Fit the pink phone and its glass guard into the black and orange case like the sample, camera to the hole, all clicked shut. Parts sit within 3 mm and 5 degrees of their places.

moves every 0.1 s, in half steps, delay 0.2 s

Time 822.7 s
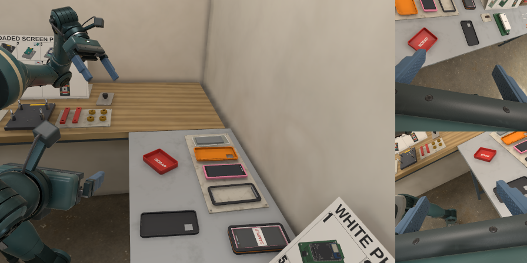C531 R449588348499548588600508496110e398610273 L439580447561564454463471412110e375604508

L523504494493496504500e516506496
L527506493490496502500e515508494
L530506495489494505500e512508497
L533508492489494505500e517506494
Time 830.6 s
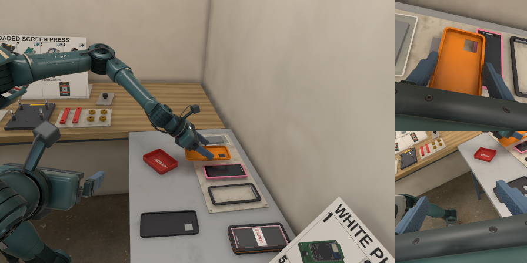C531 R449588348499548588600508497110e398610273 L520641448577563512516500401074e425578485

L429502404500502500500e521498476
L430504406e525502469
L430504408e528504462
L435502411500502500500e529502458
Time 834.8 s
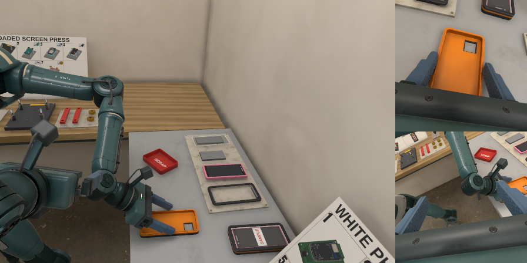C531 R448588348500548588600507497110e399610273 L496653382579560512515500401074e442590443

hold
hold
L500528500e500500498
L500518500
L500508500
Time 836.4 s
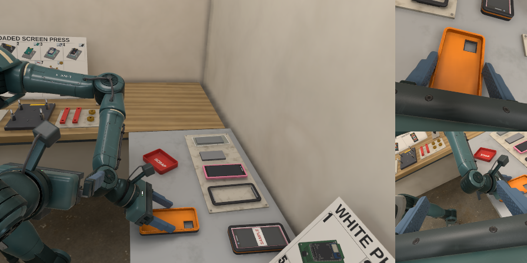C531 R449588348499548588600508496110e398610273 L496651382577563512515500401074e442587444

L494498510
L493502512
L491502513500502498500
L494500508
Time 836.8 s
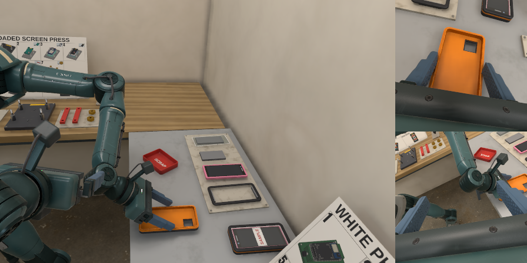C531 R449588348499548588600508496110e398610273 L495650383577563512515500401074e442587445

L499500504500500500500
L500500500
hold
hold
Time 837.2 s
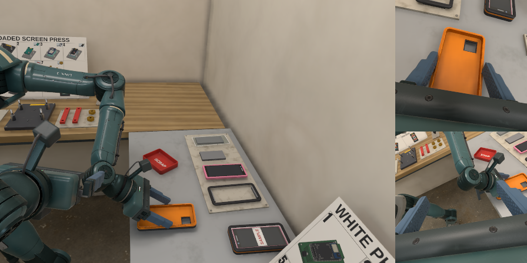C531 R449588348499548588600508496110e398610273 L494650385577562511515500401074e442587447

L500508500
L500516500
L500516500
L500512500
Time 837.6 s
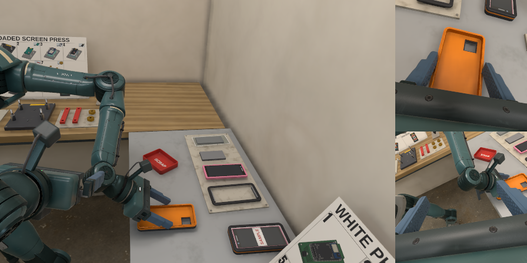C531 R449588348499548588600508496110e398610273 L494652385577563511515500401074e442588446

hold
L500504500500500500520
hold
hold
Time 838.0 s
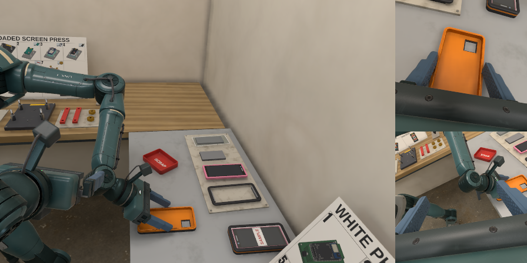C531 R449588348499548588600508496110e398610273 L494653385577562511515500401075e442589446

hold
hold
hold
L500494500
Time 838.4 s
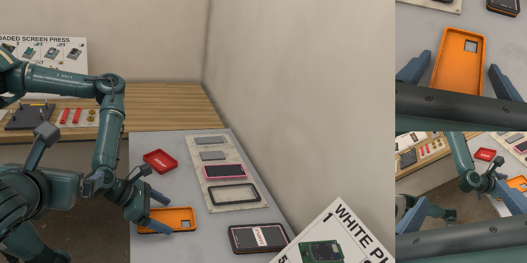C531 R449588348499548588600508496110e398610273 L494653385577563511515500401094e442589446

L500474502
L506452509500500500491e501468514
L520436530e498458533
L534436554500498500500e492454553
L547452577
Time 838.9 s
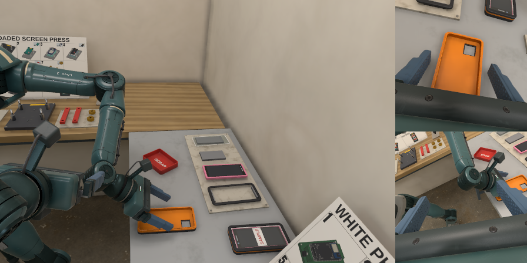C531 R449588348499548588600508497110e398610273 L496644387577562511515500401085e442583450

L554474588
L558490593502498500500
L560498596e479494557
L559502593e477494551
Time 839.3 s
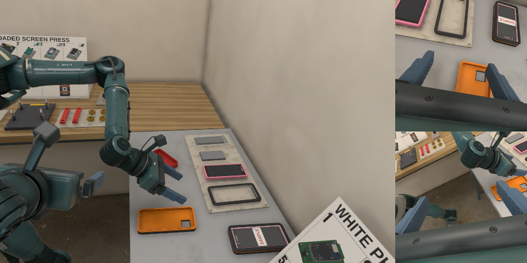C531 R449588348499548588600508496110e399610273 L505638402577562512516500401085e438579463

L560500595500498498500e478496546
L558502595e479500540
L557502591e483502533
L547502577e488502526
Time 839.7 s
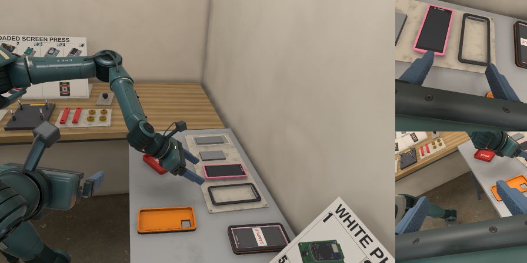C531 R449588348499548588600508496110e398610273 L517638422578562513517500401085e434578473

L537500561e493502514
L521500534e496500507
L507500513
hold
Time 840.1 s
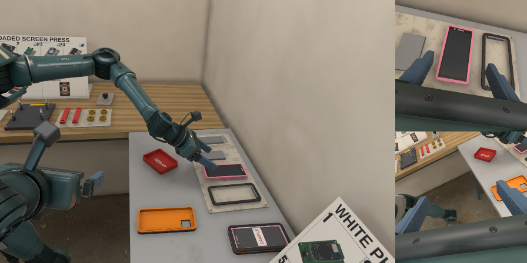C531 R449588348499548588600508496110e398610273 L526638437578561514517500401085e432578476

hold
L516518498500500500497
L533536500
L546548501
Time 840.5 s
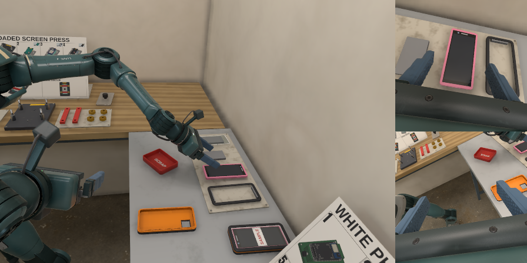C531 R449588348499548588600508496110e398610273 L527638438578561513517500401085e432579476

L548548503
L540538503
L528524504
L513510501
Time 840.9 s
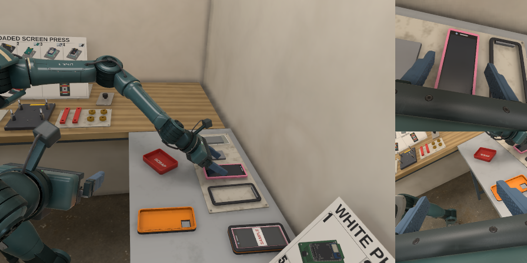C531 R449588348499548588600508496110e398610273 L536648438578562514517500401082e436585467

hold
L500500500
hold
hold
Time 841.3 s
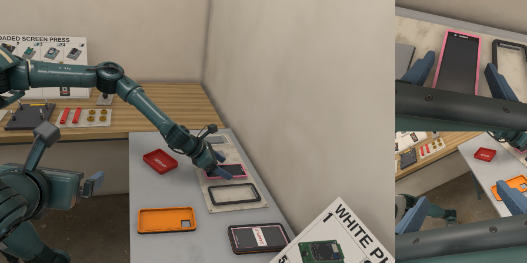C531 R449588348499548588600508496110e398610273 L539650438578561514517500401082e437586466

L500500502
L501502504500498500460
L501502504500498500460
L500502500500500500460
L500500498500500500460
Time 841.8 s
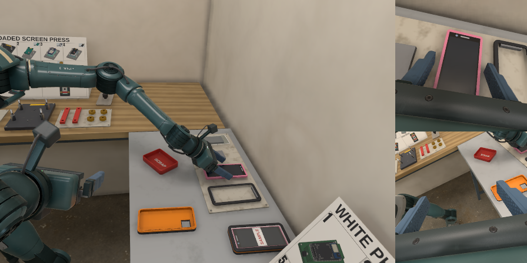C531 R449588348499548588600508496110e398610273 L539651439578561514518500402072e437586466

L500500500500500500490
L500500500500500500490
L498496499500500500490
L494476493
L486454485e497468513
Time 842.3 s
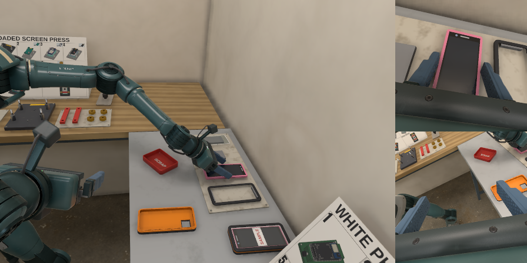C531 R449588348499548588600508496110e398610273 L539651439578561514518500402069e437586466

L463448459500502500500e494460518
L438458433
L426478417500502500500
L423490414
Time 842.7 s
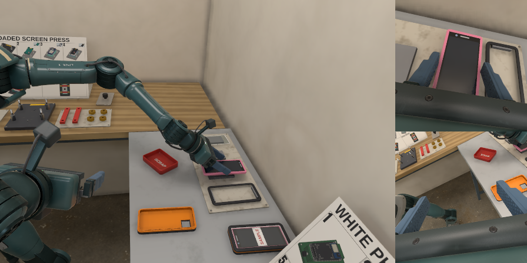C531 R449588348499548588600508496110e398610273 L531642431578562513517500401069e436580469

L423500414500502500500
L423502412e513498470
L421504410500502500500e514498466
L423502412e516502457
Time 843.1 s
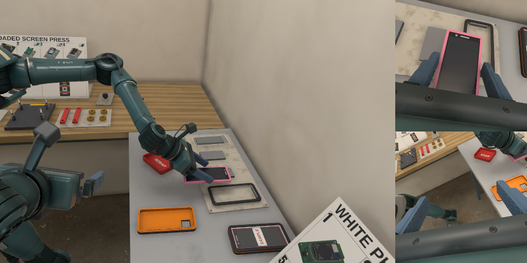C531 R449588348499548588600508497110e398610273 L516641413578562512516500401069e437580466

L423506414500502500500e517508451
L425508413e517512442
L429518420e515518437
L437528429500502500500
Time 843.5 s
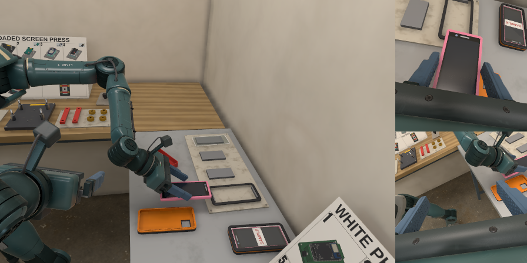C531 R449588348499548588600508497110e398610273 L502641397578562512515500401069e440581456

L458534455
L480530478
L497520495
L500508498
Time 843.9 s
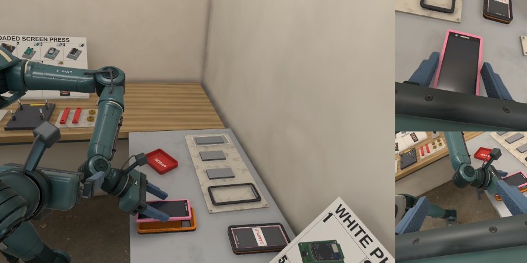C531 R449588348499548588600508496110e398610273 L491647384578562511514500401069e442586447

hold
hold
L507500502500498498500
L515502503
L516504500
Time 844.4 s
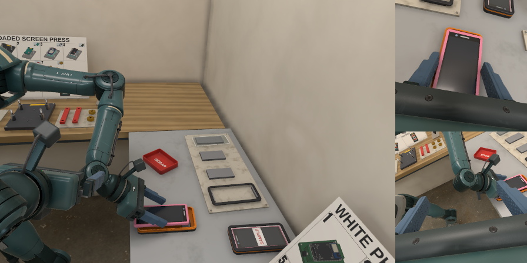C531 R449588348499548588600508496110e398610273 L491649384578562511514500401069e442586447

L513504501
L506506501
L502508501
L500508500
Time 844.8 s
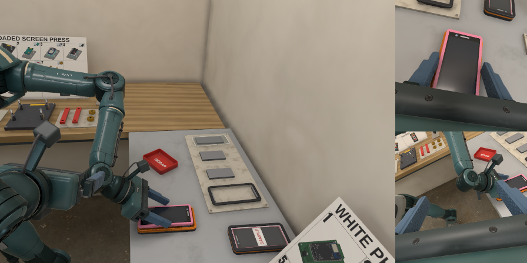C531 R449588348499548588600508496110e398610273 L494650384578561512515500401069e442587446

L500508500
hold
L498504500500500500510
hold
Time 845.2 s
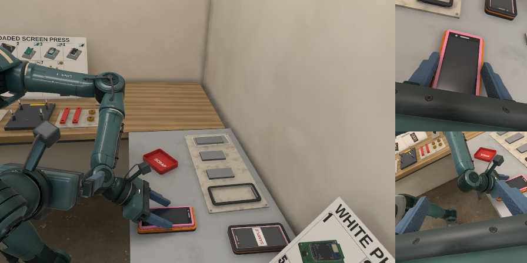C531 R449588348499548588600508496110e398610273 L494652384578561512515500401069e442588446

hold
hold
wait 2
L501476506500500500505
L504450516
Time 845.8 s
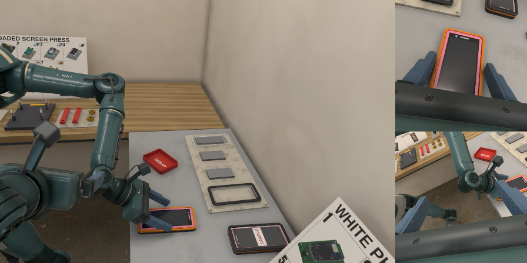C531 R449588348499548588600508496110e398610273 L494652384578561512515500401079e442588446

L511438547500498500500e495458547
L519446580500496500500e486458571
L525464603500496500500e478466586
L526480609500496500500
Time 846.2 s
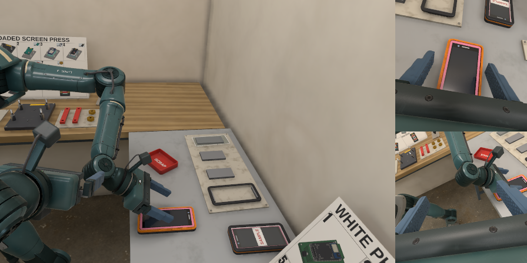C531 R449588348499548588600508497110e398610273 L496641394578561513516500401084e441581456

L527488611500496500500
L527494613500496500500
L527496613500496500500e455490577
L528498615500494500500e455492569
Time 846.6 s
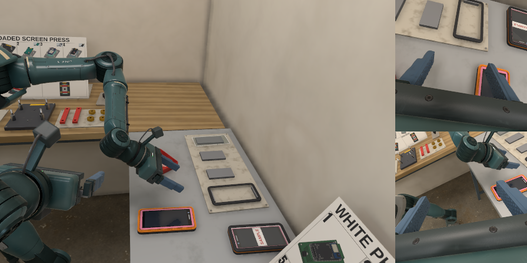C531 R449588348499548588600508496110e398610273 L501638416578561514518500402084e433578474

L528500615e453496563
L525502613500496500500e452500557
L528502615500496498500e455500550
L527506611500496498500e458500541
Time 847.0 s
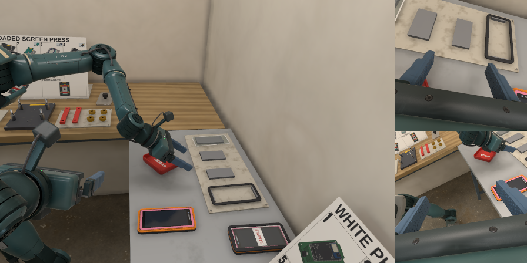C531 R449588348499548588600508496110e398610273 L507638441577561517522500402084e423577488

L527506613500496500500
L526508615500496500500
L527506611500496500500
L526508607
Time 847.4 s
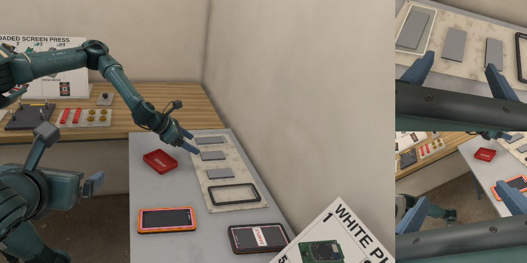C531 R449588348499548588600508496110e398610273 L512639461577561519524500403084e415577496

L523508593e485500514
L516506574e490498509
L510500541e497498505
L504500516e499500502
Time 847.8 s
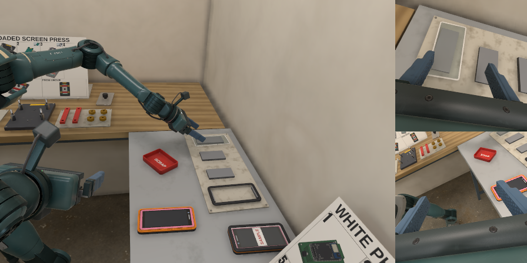C531 R449588348499548588600508496110e398610273 L516641482577561520525500403084e411578499

Le498500500
hold
L502504500500498500497
L515516503
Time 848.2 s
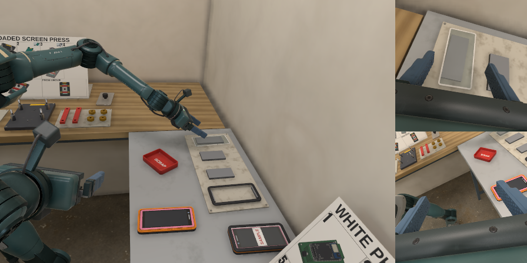C531 R449588348499548588600508496110e398610273 L517640486577560520525500403084e410578499

L532532507
L546544510
L546546510
L537536508
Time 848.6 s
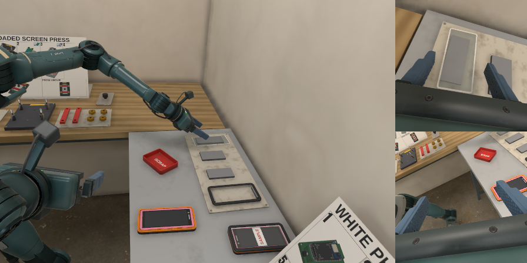C531 R449588348499548588600508496110e398610273 L523646487577560521526500403081e416580495

L524524505e525510475
L513512503e515500484
hold
hold
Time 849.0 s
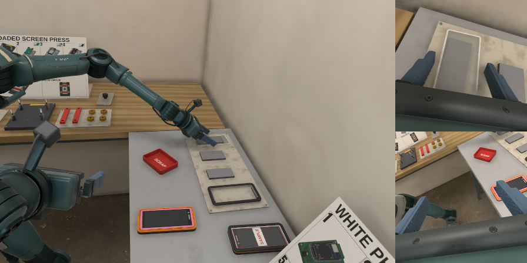C531 R449588348499548588600508496110e398610273 L528652488577560520526500403081e421583489

hold
L500502500
L500504500500498500483
hold
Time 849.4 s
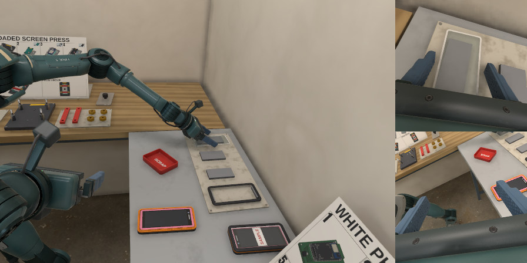C531 R449588348499548588600508497110e398610273 L529652489577560521526500403081e422583489

hold
hold
L500496498
L496476493
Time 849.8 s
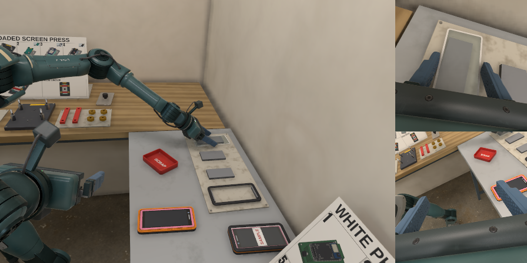C531 R449588348499548588600508496110e398610273 L529652488577560521527500404068e422583489

L493454481
L481446449500502500500
L471454416500504500500
L464470395500504500500e499484502
